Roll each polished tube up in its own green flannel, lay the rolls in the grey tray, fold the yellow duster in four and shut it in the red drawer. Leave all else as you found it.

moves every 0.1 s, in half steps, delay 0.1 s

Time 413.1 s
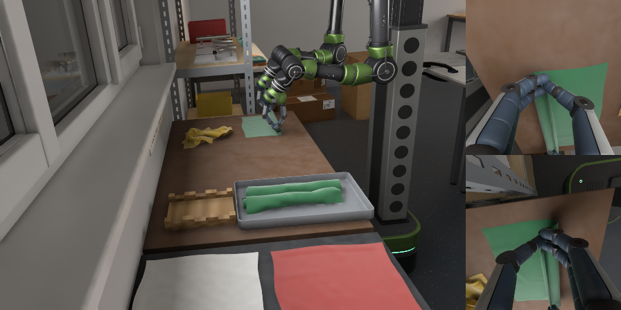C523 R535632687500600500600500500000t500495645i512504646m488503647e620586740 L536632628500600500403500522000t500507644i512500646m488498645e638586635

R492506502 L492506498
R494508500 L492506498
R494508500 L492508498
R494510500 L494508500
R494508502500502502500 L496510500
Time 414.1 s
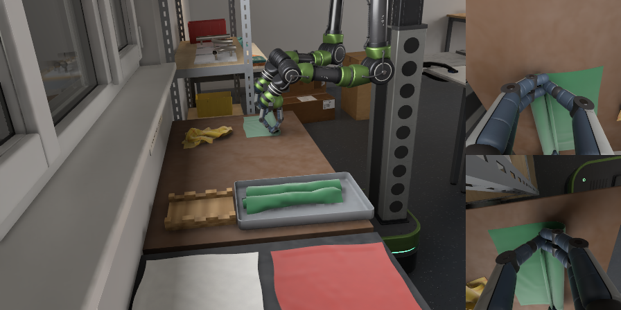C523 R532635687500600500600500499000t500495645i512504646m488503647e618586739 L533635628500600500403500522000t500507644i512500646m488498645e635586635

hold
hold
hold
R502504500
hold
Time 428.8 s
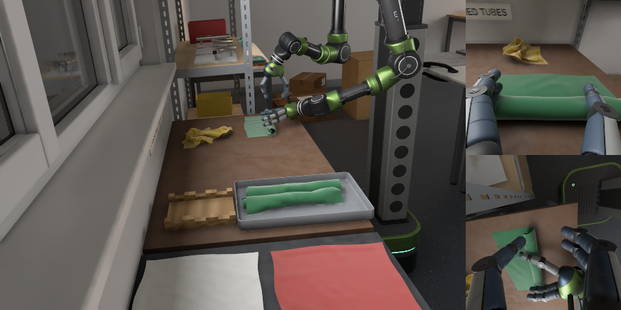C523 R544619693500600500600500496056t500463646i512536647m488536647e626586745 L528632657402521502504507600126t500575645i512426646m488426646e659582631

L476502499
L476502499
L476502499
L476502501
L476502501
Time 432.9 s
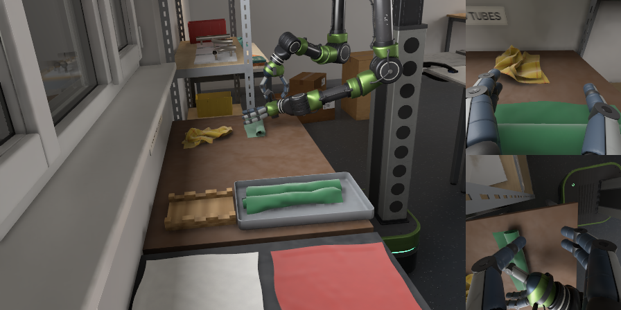C523 R544619693500600500600500496056t500463646i512536647m488536647e627586745 L512629657402521502504508600126t500575645i512426646m488426646e647585632

L556494502
L544496501
L532496501
hold
hold
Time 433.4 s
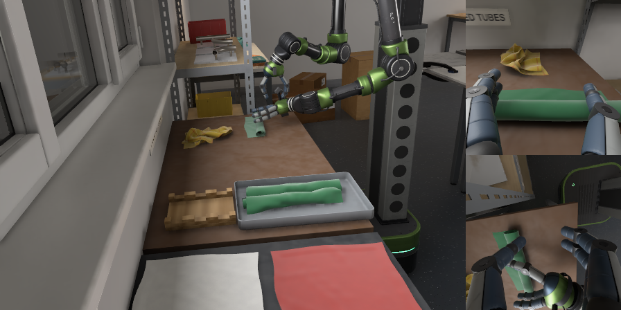C523 R544619693500600500600500496056t500463646i512536647m488536647e626586745 L520628657402521502504508600126t500575645i512426646m488426646e654583631

hold
L504498500
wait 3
L504500500
L508500500
L510502500
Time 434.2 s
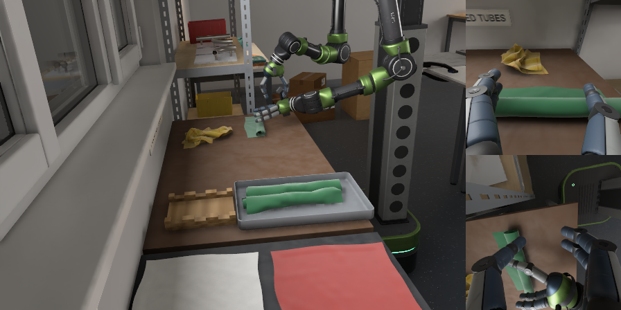C523 R544619693500600500600500496056t500463646i512536647m488536647e626586745 L521628657402521502504508600126t500575645i512426646m488426646e655583631

L510504500
L510506500
L508508500
L506508502
L504506502
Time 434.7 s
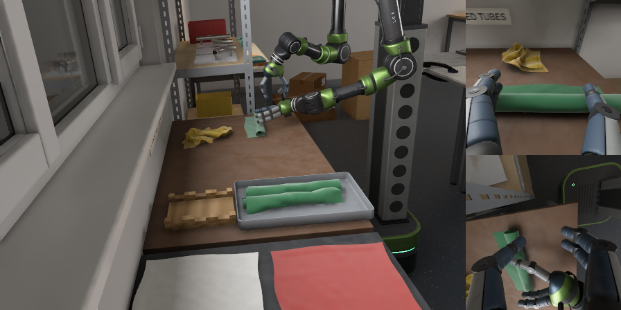C523 R544619693500600500600500496056t500463646i512536647m488536647e626586745 L523629657402521502504508600126t500575645i512426646m488426646e656582631

L502504502
hold
hold
L502500500
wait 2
L502500500
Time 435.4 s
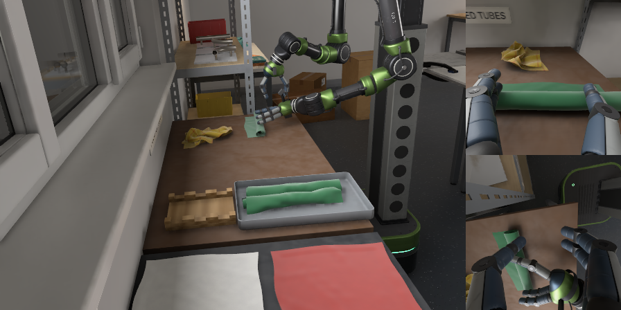C523 R544619693500600500600500496056t500463646i512536647m488536647e626586745 L523630657402521502504508600126t500575645i512426646m488426646e656583631

L502502500
L502504500
L500504500
L500506500
hold
L502506500
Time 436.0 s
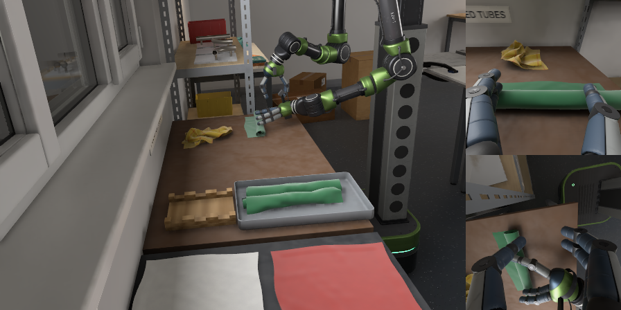C523 R544619693500600500600500496056t500463646i512536647m488536647e626586745 L523631657402521502504508600126t500575645i512426646m488426646e655583631

L502506500
L502498500
hold
hold
Lt500500501
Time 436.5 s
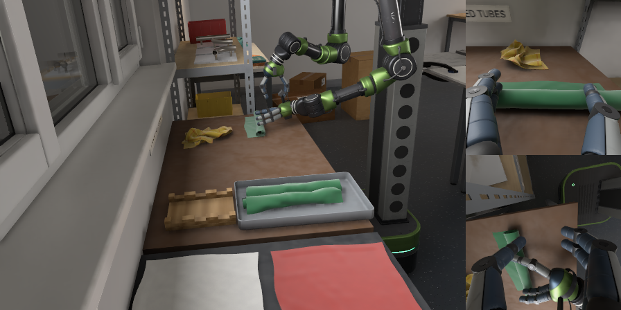C523 R544619693500600500600500496056t500463646i512536647m488536647e626586745 L523631657402521502504508600126t500575645i512426646m488426646e655583631

hold
hold
hold
hold
L496500502
L488502502
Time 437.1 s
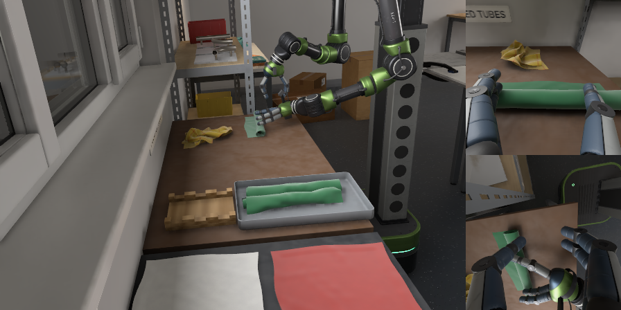C523 R544619693500600500600500496056t500463646i512536647m488536647e626586745 L522631657402521502504508600126t500575646i512426646m488426646e655583631

L480504501
L476504501t500500499
L474504501
L472502501
L474502499
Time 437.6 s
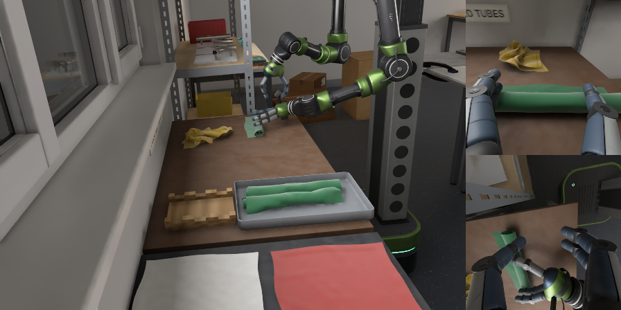C523 R544619693500600500600500496056t500463646i512536647m488536647e626586745 L517632657402521502504508600126t500575645i512426646m488426646e651584632

L474502499
L474502499
L474502501
L474502501
L472502501
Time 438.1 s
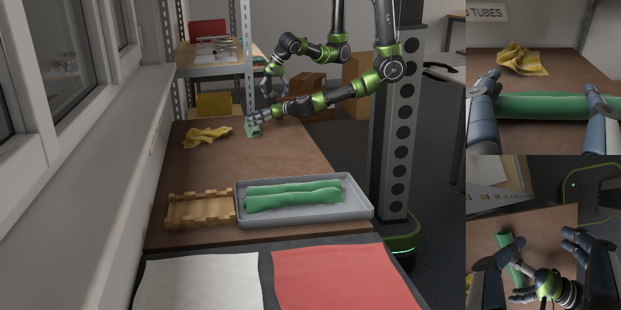C523 R544619693500600500600500496056t500463646i512536647m488536647e626586745 L513632657402521502504508600126t500575645i512426646m488426646e646585632

L472502499
L474502499
L474502501
L474502501
L474500501
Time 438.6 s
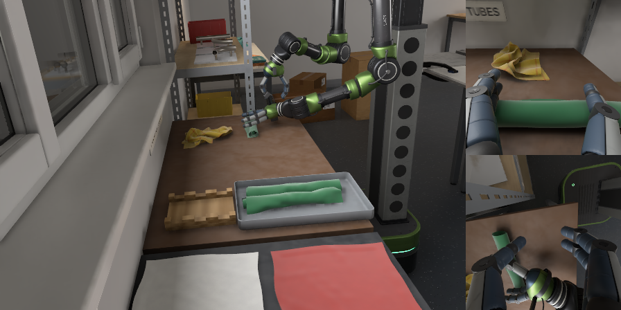C523 R544619693500600500600500496056t500463646i512536647m488536647e626586745 L507632657402521502504508600126t500575645i512426646m488426646e640586633

L474500501t500500501
L474500501
L472502501
L472504499
L474506499
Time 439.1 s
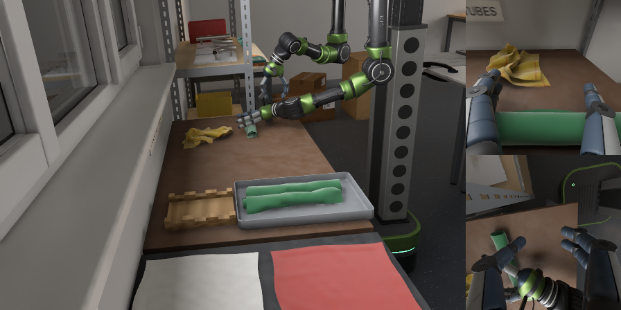C523 R544619693500600500600500496056t500463646i512536647m488536647e627586745 L502633658402521502504508600126t500575646i512426646m488426646e635586633

L474504499
L474506501
L474506501t500500499
L474506501
L474506501
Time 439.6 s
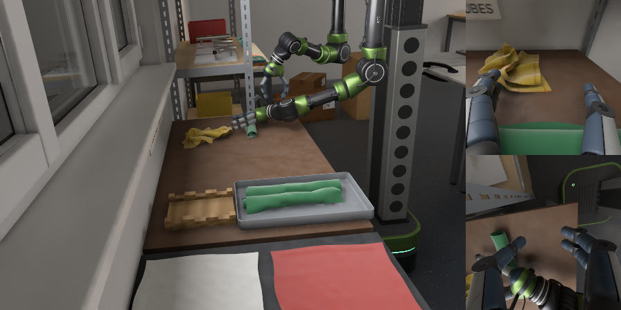C523 R544619693500600500600500496056t500463646i512536647m488536647e627586745 L496634658402521502504508600126t500575646i512426646m488426646e629586634

L474506501
L474506501
L474502501
L474502501
L474502501
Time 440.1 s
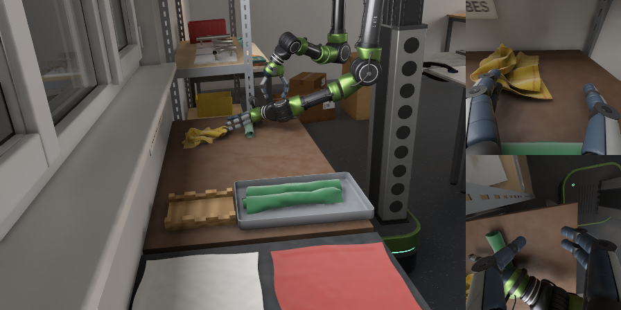C523 R544619693500600500600500496056t500463646i512536647m488536647e627586745 L491635658402522502504509600126t500575645i512426646m488426646e623586634

L480502499
hold
hold
hold
L502500500
hold
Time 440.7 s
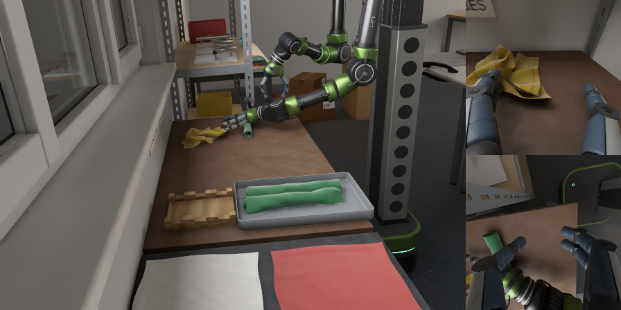C523 R544619693500600500600500496056t500463646i512536647m488536647e627586745 L488635658402522502504509600126t500575645i512426646m488426646e620586634

hold
L502498500500500502500
L502494500
L502490500
L502484500
L502476502502500502500
L502472500
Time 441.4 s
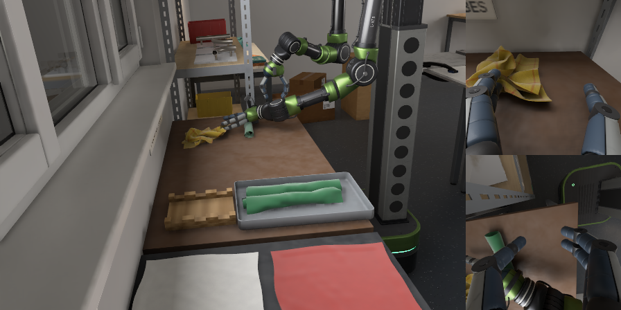C523 R544619693500600500600500496056t500463646i512536647m488536647e627586745 L488633658402521502503509600126t500575645i512426646m488426646e621586634

L504468500
L510468498500500498500
L522466491502498494500
L538462483504496486500t500495500i500505500m500505500
L561456474507494478500t500487500i500512500m500512500
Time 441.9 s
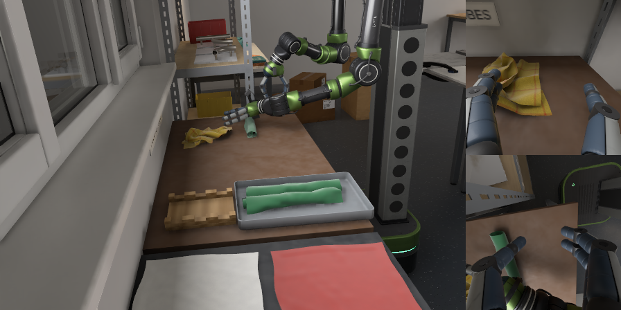C523 R544619693500600500600500496056t500463646i512536647m488536647e627586745 L490627657403524501503507600126t500574645i512427647m488427647e626586634

L581452464509492470500t500487500i500512500m500512500
L597448457511490464500t500488500i500511500m500511500
L603448451513488462500t500488500i500511500m500511500
L603450451515486460500t500488500i500512500m500511500
L599456451515484458500t500488500i500512500m500511500
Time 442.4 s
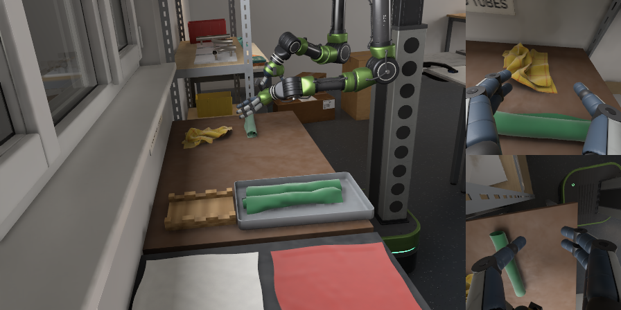C523 R544619693500600500600500496056t500463646i512536647m488536647e627586745 L508618649411545498498500600091t500554646i512446647m488446647e644585634

L587464456517482458500t500488500i500512500m500511500
L577474460519478461500t500488500i500512500m500512500
L563482466521476463500t500488500i500512500m500512500
L555488467521474463500t500488500i500512500m500512500
L551490471521472463500t500489500i500512500m500512500
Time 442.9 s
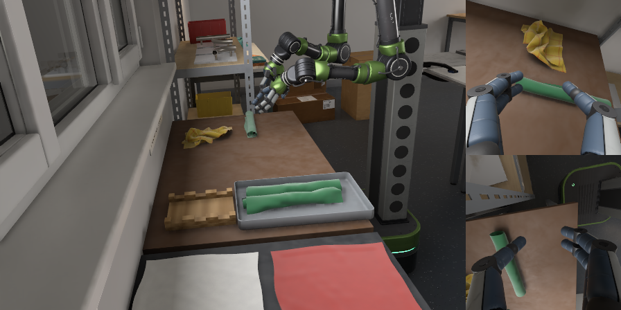C523 R544619693500600500600500496056t500463646i512536647m488536647e626586745 L523614641427568494483490598056t500536646i512464647m488463647e652583636

L547492471521472463500t500495500i500505500m500505500
L547492471521472463500t500496500i500505500m500505500
L547494471523472463500t500496499i500503499m500503499
L547494471523470463500t500491498i500507499m500507499
L545494471523470463500t500497500i500502500m500502500
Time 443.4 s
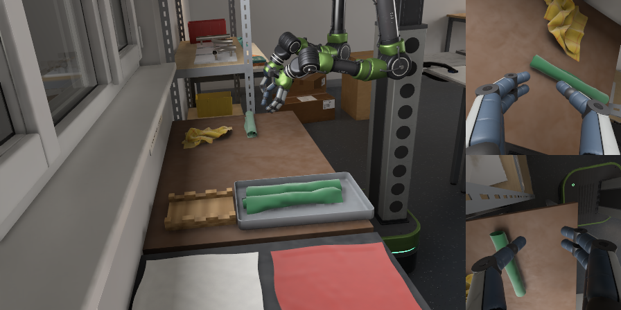C523 R544619693500600500600500496056t500463646i512536647m488536647e626586745 L532613635447585494461482591038t500527645i512472646m488471646e652583638

L545496471521470463500t500502500i500499500
L543496473519470465500t500505501
L543500475517468466500
L541502477515466466500
L537506481513462468500
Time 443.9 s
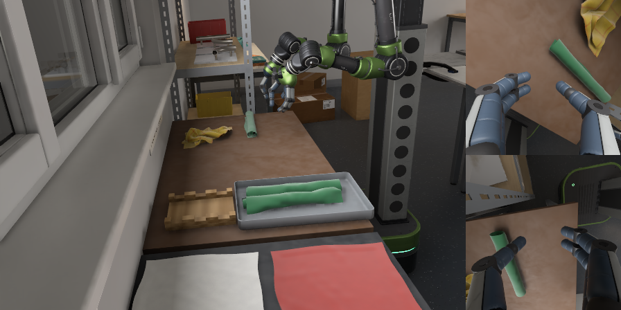C523 R544619693500600500600500496056t500463646i512536647m488536647e626586745 L541613630469595497439483578040t500529645i512472646m488472647e649584639

L534508483511460468500
L532510485509458470500
L532510485507460470500
L530510487507462472500
L528508489505466476500
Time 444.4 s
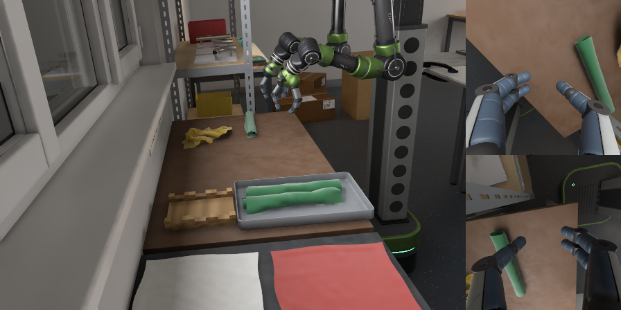C523 R544619693500600500600500496056t500463646i512536647m488536647e626586745 L547615626490599498419493558040t500529645i512472646m488472647e647584639

L522506491504474482500
L516504492502482486500
hold
L506500498500494496500
hold
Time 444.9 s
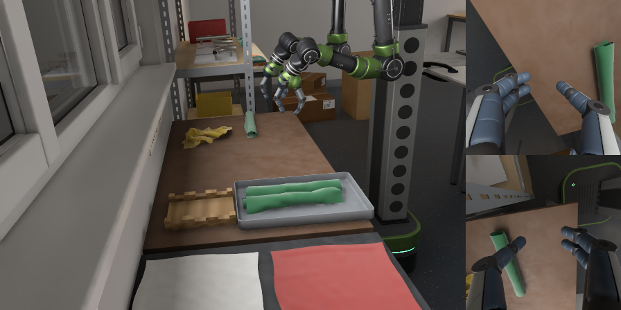C523 R544619693500600500600500496056t500463646i512536647m488536647e626586745 L550616625500600499411500547040t500529645i512472646m488472647e646585638

hold
hold
R498498494t500499500i500501500
R494500484
R489500470
R483500456t500499500
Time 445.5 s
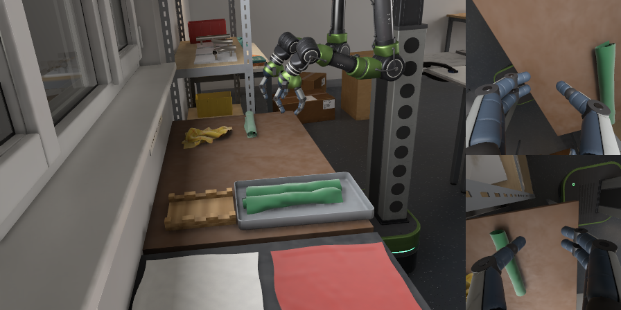C523 R543619691500600500600500496057t500463646i512536647m488536647e625586743 L550616625500600499411500546040t500529645i512472646m488472647e646585638

R476500439
R470500427
R468500421
R464500419
R460500425
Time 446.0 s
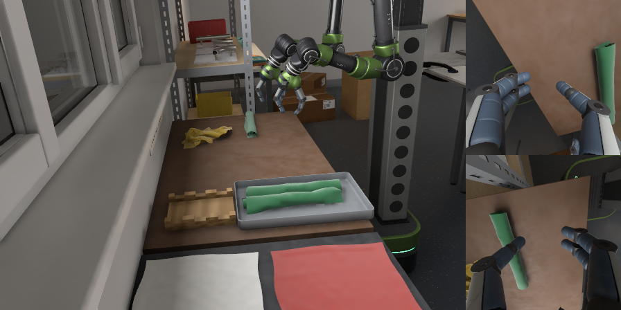C523 R537620678500600501600500496057t500462646i512536647m488536647e616585735 L550616625500600499411500546040t500529645i512472646m488472647e646585638

R452502431
R444502440
R433502448
R427502458498498500500
R421502462
